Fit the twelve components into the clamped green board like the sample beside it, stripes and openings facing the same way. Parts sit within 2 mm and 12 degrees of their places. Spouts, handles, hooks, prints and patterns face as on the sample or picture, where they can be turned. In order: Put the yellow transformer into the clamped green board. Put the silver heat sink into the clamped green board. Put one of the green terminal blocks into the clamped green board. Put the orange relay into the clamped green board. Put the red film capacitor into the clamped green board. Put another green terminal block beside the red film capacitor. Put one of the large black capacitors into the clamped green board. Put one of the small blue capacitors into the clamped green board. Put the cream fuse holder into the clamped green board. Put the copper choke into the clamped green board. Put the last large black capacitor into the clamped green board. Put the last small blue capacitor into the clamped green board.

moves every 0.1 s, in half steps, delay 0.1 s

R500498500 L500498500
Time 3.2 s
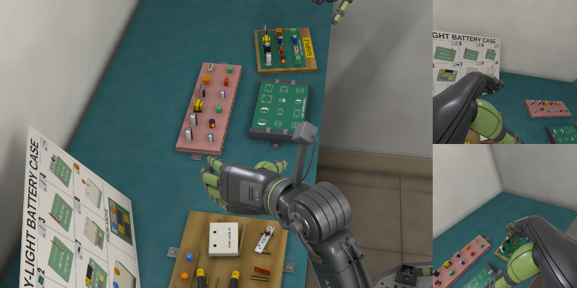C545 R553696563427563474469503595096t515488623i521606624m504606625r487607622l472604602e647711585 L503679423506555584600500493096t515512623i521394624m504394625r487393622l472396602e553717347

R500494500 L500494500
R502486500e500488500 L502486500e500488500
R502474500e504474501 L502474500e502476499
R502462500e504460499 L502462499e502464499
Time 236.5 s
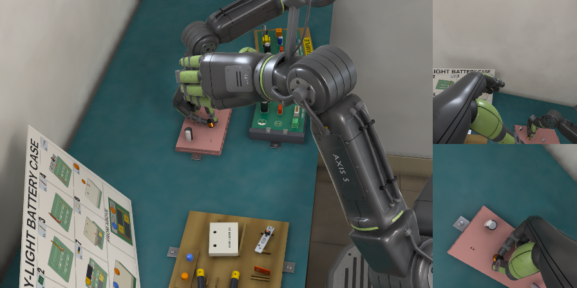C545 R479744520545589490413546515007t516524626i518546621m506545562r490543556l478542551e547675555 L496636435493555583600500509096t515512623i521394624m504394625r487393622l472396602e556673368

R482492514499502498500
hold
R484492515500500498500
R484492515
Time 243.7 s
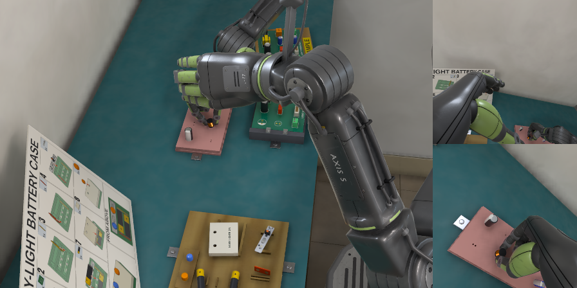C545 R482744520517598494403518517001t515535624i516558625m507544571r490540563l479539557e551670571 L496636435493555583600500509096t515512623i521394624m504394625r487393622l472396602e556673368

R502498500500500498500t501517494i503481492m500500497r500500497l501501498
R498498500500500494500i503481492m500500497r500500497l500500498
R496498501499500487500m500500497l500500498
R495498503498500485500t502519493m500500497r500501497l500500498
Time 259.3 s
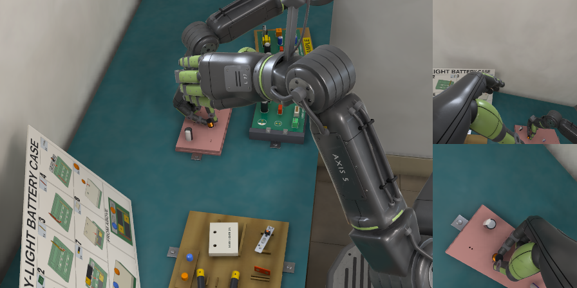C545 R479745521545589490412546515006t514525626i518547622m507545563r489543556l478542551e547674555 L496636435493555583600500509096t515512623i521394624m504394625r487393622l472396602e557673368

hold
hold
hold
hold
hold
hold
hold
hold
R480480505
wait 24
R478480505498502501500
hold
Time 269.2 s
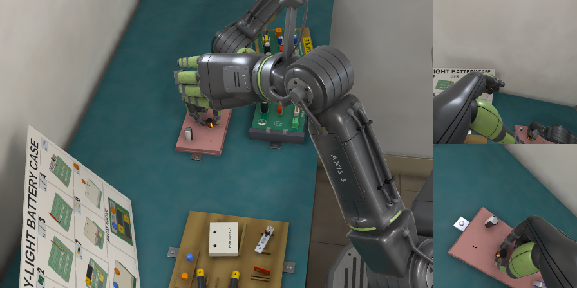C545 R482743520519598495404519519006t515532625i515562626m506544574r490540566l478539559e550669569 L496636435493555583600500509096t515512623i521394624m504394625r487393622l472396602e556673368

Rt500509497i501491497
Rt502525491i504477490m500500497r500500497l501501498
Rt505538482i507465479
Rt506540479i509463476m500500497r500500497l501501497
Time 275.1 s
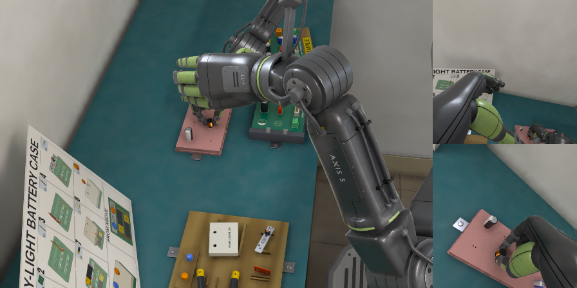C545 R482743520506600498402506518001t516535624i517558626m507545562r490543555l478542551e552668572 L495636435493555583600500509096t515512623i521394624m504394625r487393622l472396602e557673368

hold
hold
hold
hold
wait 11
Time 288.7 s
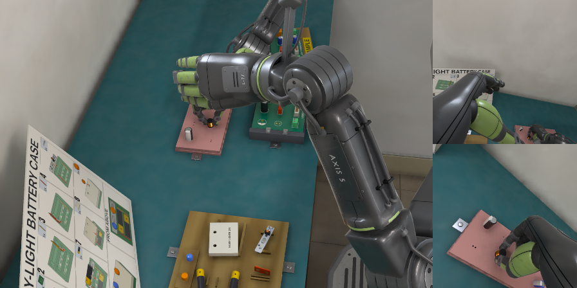C545 R482743520502600499402502518001t516535624i517558626m507545562r490543555l478542551e552668573 L495636435493555583600500509096t515512623i521394624m504394625r487393622l472396602e557673368

hold
hold
hold
hold
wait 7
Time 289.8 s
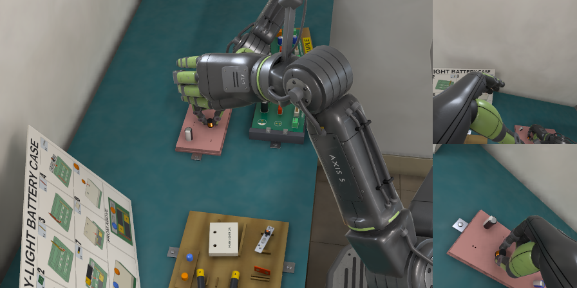C545 R482743520502600499402502518001t516535624i517558626m507545562r490543555l478542551e552668573 L495636435493555583600500509096t515512623i521394624m504394625r487393622l472396602e557673368

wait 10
R493464504
hold
hold
hold
hold
hold
hold
hold
hold
hold
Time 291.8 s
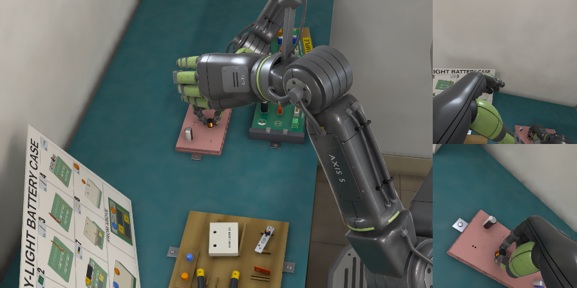C545 R482743520502600499402502518001t516535624i517558626m507545562r490543555l478542551e552668574 L495636435493555583600500509096t515512623i521394624m504394625r487393622l472396602e557673368

hold
hold
hold
hold
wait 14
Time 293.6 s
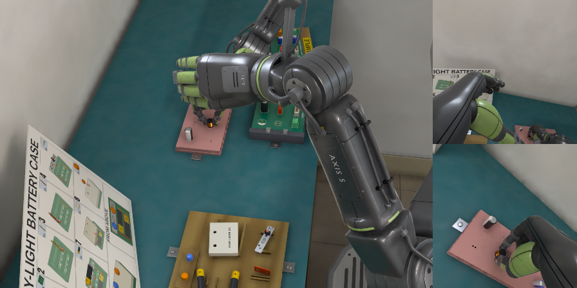C545 R482743520502600499402502518001t516535624i517558626m507545562r490543555l478542551e552668574 L495636435493555583600500509096t515512623i521394624m504394625r487393622l472396602e557673368

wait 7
R493464504500500506500
hold
R491464504
hold
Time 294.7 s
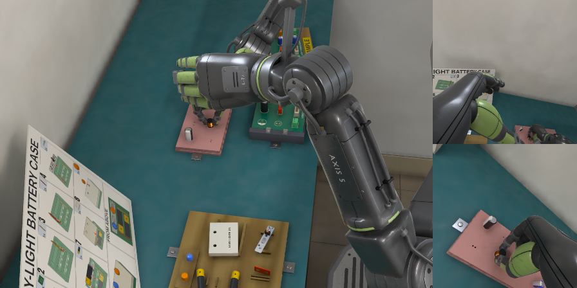C545 R482743520501600499402502518002t517535624i517558626m507545562r490543555l478542551e552668574 L495636435493555583600500509096t515512623i521394624m504394625r487393622l472396602e557673368

hold
R491462504
hold
hold
R493460502
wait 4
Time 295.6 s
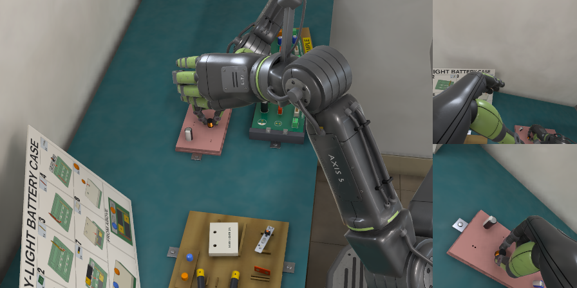C545 R483743520502600499402502518001t517535624i517558626m507545562r490543555l478542551e552668574 L495636435493555583600499509096t515512623i521394624m504394625r487393622l472396602e557673368

hold
R491460504
hold
hold
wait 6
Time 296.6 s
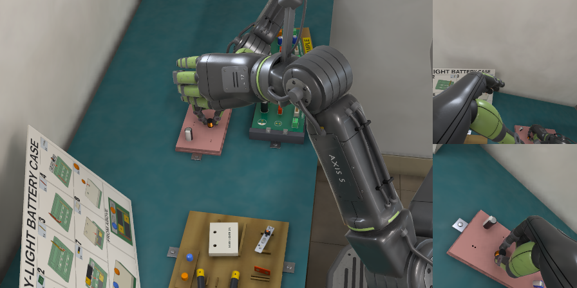C545 R482743520502600499402502518002t517535624i517558626m507545562r490543555l478542551e552668574 L495636435493555583600500509096t515512623i521394624m504394625r487393622l472396602e557673368

hold
hold
hold
hold
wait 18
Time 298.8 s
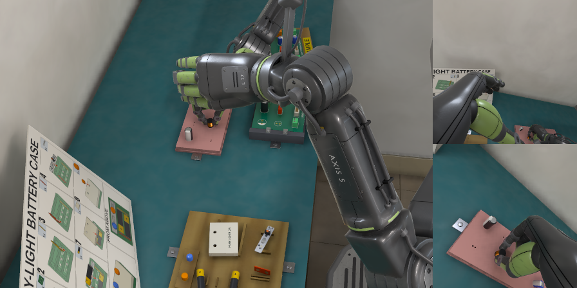C545 R482743520502600499402502518002t517535624i517558626m507545562r490543555l478542551e552668574 L495636435493555583600500509096t515512623i521394624m504394625r487393622l472396602e557673368

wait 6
R491460504500502506500
hold
hold
hold
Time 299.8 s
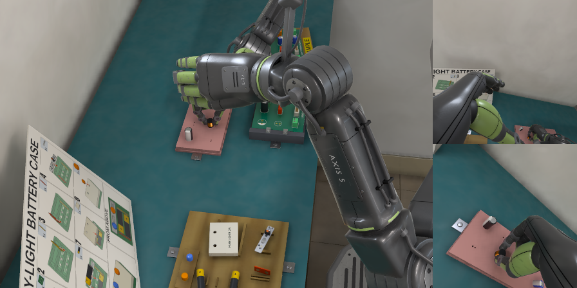C545 R482743520501600499402501518002t517535624i517558626m507545562r490543555l478542551e552668573 L495636435493555583600500509096t515512623i521394624m504394625r487393622l472396602e557673368

hold
hold
hold
hold
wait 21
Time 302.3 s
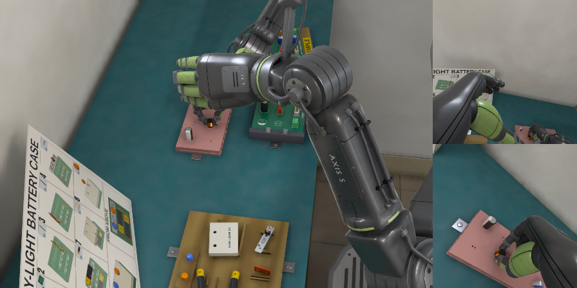C545 R482743520501600499402501518002t517535624i517558626m507545562r490543555l478542551e552668573 L495636435493555583600500509096t515512623i521394624m504394625r487393622l472396602e557673368

hold
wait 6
R491460502
R491460502499500504500
hold
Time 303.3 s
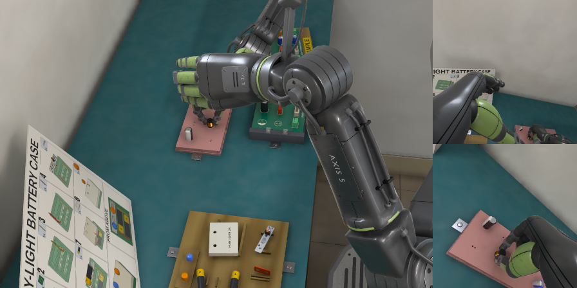C545 R482743520501600500402501518002t517535624i517558626m507545562r490543555l478542551e552668573 L495636435493555583600500509096t515512623i521394624m504394625r487393622l472396602e557673368

hold
hold
hold
hold
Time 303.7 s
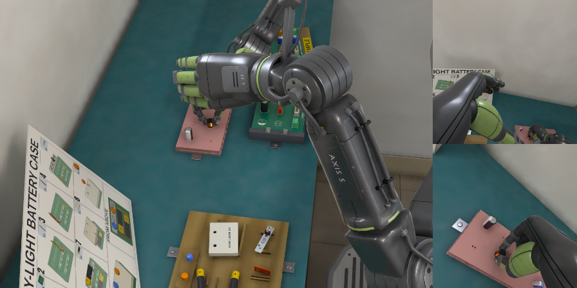C545 R482743520502600499402502518002t517535624i517558626m507545562r490543555l478542551e552668573 L495636435493555583600500509096t515512623i521394624m504394625r487393622l472396602e557673368

hold
hold
hold
hold
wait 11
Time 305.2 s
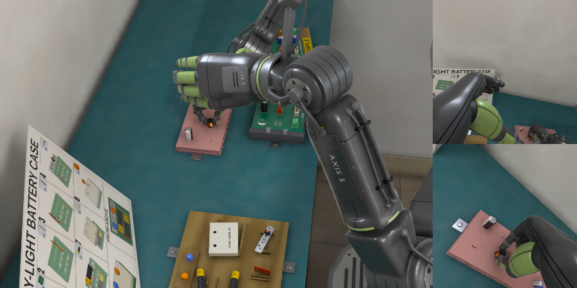C545 R482743520502600499402502518002t517535624i517558626m507545562r490543555l478542551e552668573 L495636435493555583600500509096t515512623i521394624m504394625r487393622l472396602e557673368

hold
hold
hold
hold
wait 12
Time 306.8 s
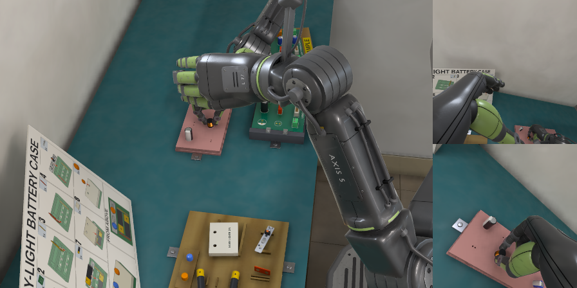C545 R482743520502600499402502518002t517535624i517558626m507545562r490543555l478542551e552668573 L495636435493555583600500509096t515512623i521394624m504394625r487393622l472396602e557673368

R489458503
hold
hold
hold
hold
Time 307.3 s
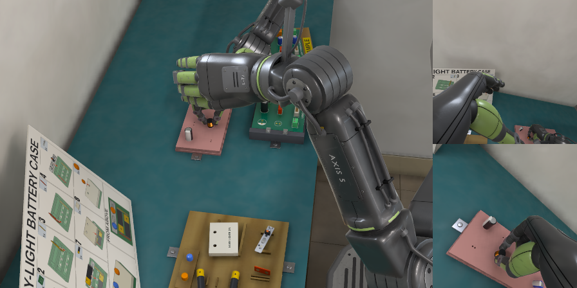C545 R482743520502600499402502518002t517535624i517558626m507545562r490543555l478542551e552668573 L495636435493555583600500509096t515512623i521394624m504394625r487393622l472396602e557673368

hold
hold
hold
hold
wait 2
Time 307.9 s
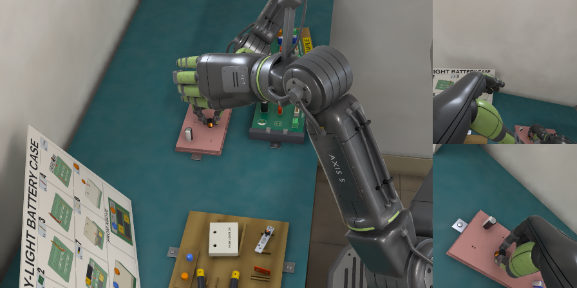C545 R482743520502600499402502518002t517535624i517558626m507545562r490543555l478542551e552668573 L495636435493555583600500509096t515512623i521394624m504394625r487393622l472396602e557673368

hold
hold
hold
hold
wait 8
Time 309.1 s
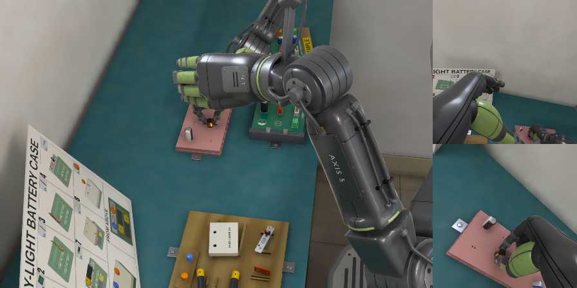C545 R482743520502600499402502518002t517535624i517558626m507545562r490543555l478542551e552668573 L495636435493555583600500509096t515512623i521394624m504394625r487393622l472396602e557673368

hold
hold
hold
hold
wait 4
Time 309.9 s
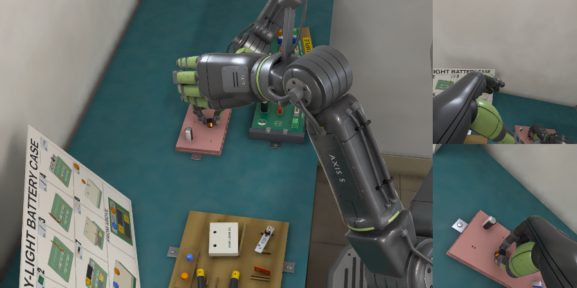C545 R482743520502600499402502518002t517535624i517558626m507545562r490543555l478542551e552668573 L495636435493555583600500509096t515512623i521394624m504394625r487393622l472396602e557673368

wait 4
R491460504499502504500
hold
R489460503499500504500
hold
R491460502499500504500
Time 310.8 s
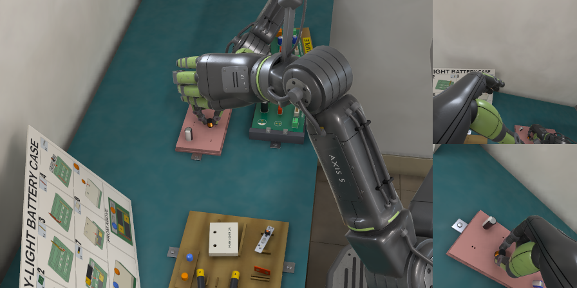C545 R482743520502600499402503518002t517535624i517558626m507545562r490543555l478542551e552668573 L495636435493555583600499509096t515512623i521394624m504394625r487393622l472396602e557673368

hold
hold
hold
hold
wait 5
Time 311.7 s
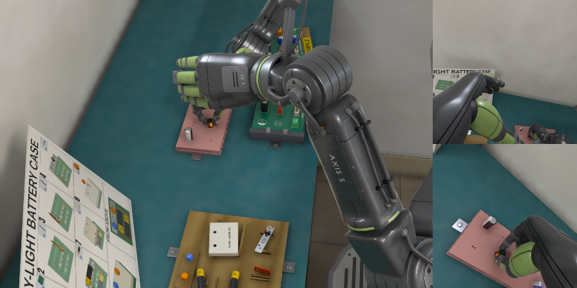C545 R482743520503600499402503518002t517535624i517558626m507545562r490543555l478542551e552668573 L495636435493555583600500509096t515512623i521394624m504394625r487393622l472396602e557673368

hold
hold
hold
hold
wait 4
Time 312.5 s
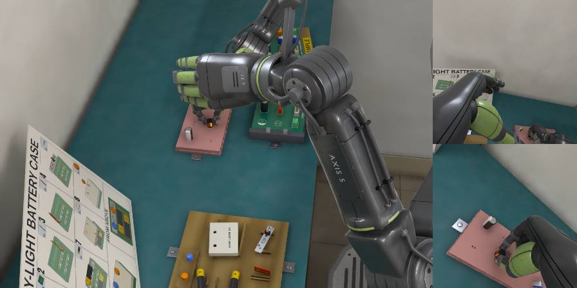C545 R482743520503600499402503518002t517535624i517558626m507545562r490543555l478542551e552668573 L495636435493555583600500509096t515512623i521394624m504394625r487393622l472396602e557673368

hold
hold
hold
hold
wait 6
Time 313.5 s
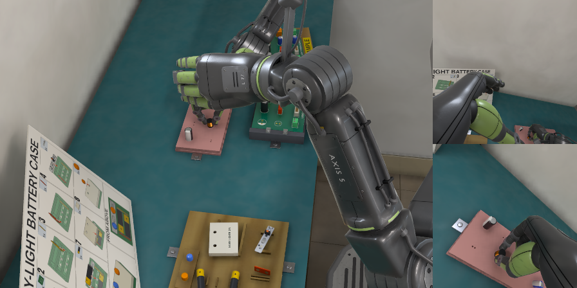C545 R482743520503600499402503518002t517535624i517558626m507545562r490543555l478542551e552668573 L495636435493555583600500509096t515512623i521394624m504394625r487393622l472396602e557673368

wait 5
R491460504
hold
R489458503
hold
